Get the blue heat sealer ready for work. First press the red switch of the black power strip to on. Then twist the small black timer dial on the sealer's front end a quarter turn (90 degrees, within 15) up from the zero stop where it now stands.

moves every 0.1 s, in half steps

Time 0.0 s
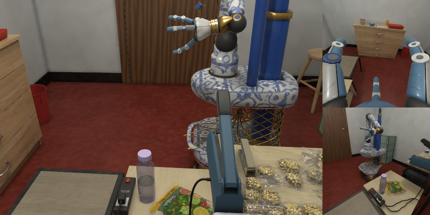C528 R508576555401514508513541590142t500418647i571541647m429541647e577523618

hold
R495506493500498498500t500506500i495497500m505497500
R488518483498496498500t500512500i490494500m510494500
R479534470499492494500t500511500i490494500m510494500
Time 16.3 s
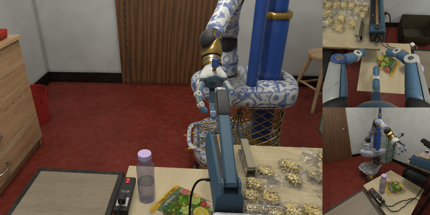C528 R536609453496565424415538537053t500465646i530517646m470517647e570545571

R502482538
R501486528
R500490516
R499496508
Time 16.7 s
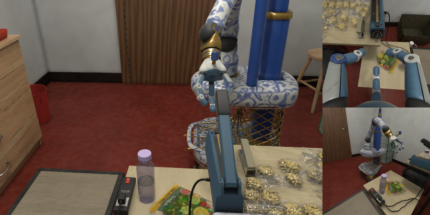C528 R536606459496565424415538537054t500465646i530518646m470518647e570540577

hold
hold
hold
hold
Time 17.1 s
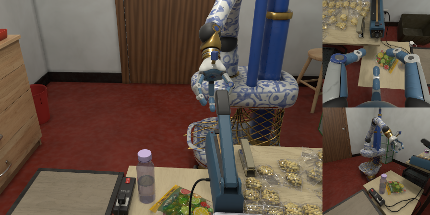C528 R536606459496565424415538537054t500465646i530518646m470518647e570540577

hold
hold
hold
hold
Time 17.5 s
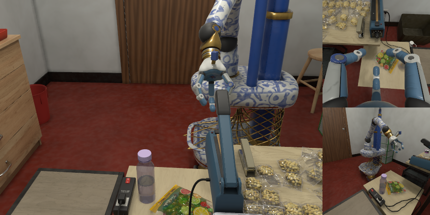C528 R536606459496565424415538537054t500465646i530518646m470518647e570540577

done
